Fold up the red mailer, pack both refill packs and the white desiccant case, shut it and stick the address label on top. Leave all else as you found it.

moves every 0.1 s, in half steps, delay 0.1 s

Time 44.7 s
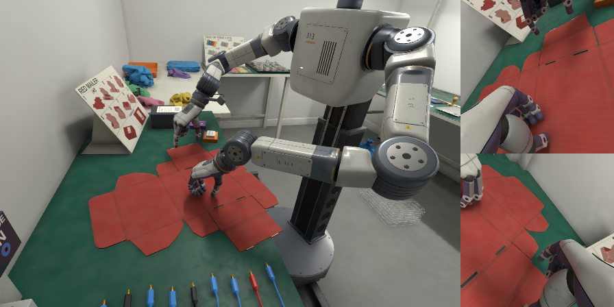C531 R468607446499600500425499434049t515504623i515590625m506544574r490540566l479539560e492555546 L490619391500600500588500452021t515472625i521435625m504436625r488435622l472433609e582559342

R566514473498486500500t501512484i501487483
R571514470498486500500t500507489i501492487e505520485 Lt501491498
R573514470498484500500t500505492 Li501500500
R576514471498484502500t500504498i500499500m500500499
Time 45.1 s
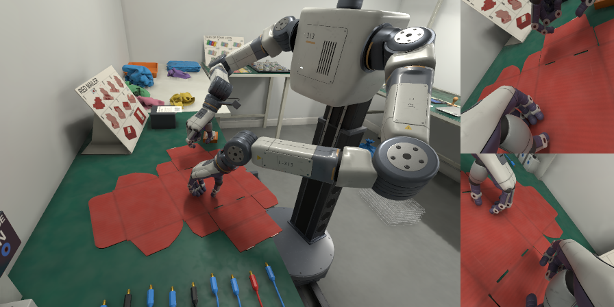C531 R482609441498600498432497427031t516515608i516577608m506544574r490540566l479539560e493559543 L489619391500600500588500452021t515472624i521436625m504436625r488435622l472433609e582559342

R576516471498484500500t501511497i501492498m500500497r500500497l500500498
R576514471498484500500t500502500i500497499m500500499r500500499l501500500 Li500501500
R573514470498484500500t500497500i500502500m500500501r500500501l500500501 Lt500490498
R574514472498484500500t500495500
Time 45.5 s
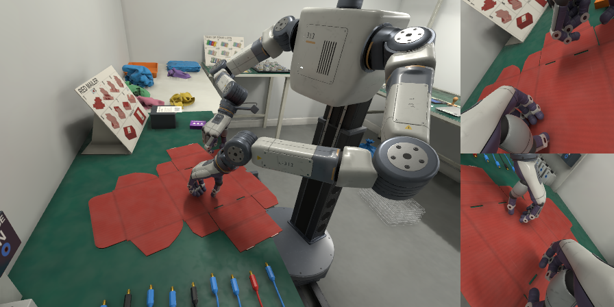C531 R498611436497600497440496420025t516520607i516574607m506544573r490540565l479539559e496565539 L489619391500600500588500452021t516472624i521435625m504436625r488435622l472433609e582559342

R572514472498486500500
R572514472498486500500e511530467
R566512473498486502500
R556512475498488502500
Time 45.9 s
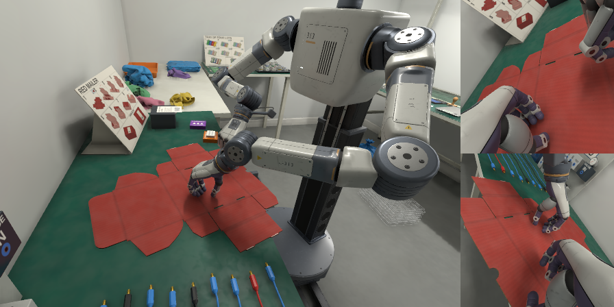C531 R510613431497600495447494415028t516517607i516576608m506544574r490540566l478539560e498570534 L490619391500600500588500452021t515472624i521435625m504436625r488435622l472433609e582559342

R541510483500490500500 Lt500489498
R528508488 Li500502500
R511504494500496498500
hold
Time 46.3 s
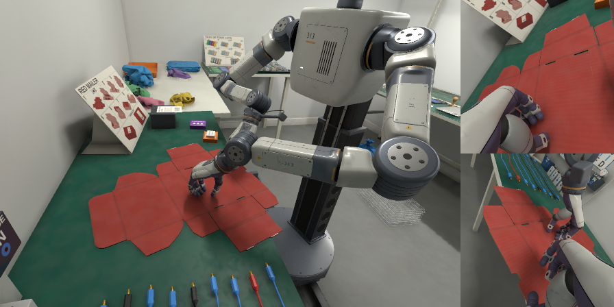C531 R519615428496600494452493412028t516517607i516576608m506544574r490540566l478539560e500575529 L490619391500600500588500452021t515472625i521435626m504436625r488435622l472433609e582559342

Lt499489498
R495502497
Ri501499501 Lt499488498
Ri505493504
Ri505491502
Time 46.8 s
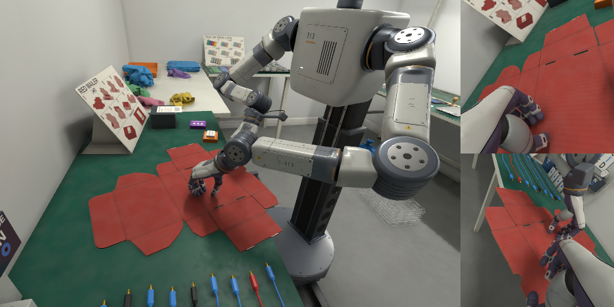C531 R519615428496600494453493412028t516517607i517576608m506544574r490540566l478539560e500575529 L490619391500600500588500452020t515471625i521436626m504436625r488435622l472433609e582559342

Ri504487495 Lt500489497
Ri502487494
Ri500488493
R496502499i499489492
